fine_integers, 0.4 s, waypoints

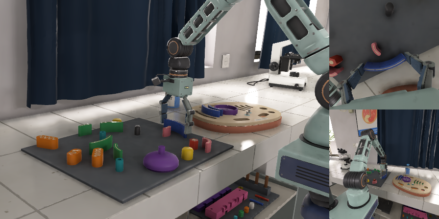R 530 36 31, 0 0 -100, 98 -21 0, 128. Base. Camera -204 952 400, 63 -73 -25, -75 -66 5
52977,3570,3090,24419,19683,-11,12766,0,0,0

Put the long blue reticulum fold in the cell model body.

53010,3537,4063,24461,19627,-12,11752,-21,9,-2
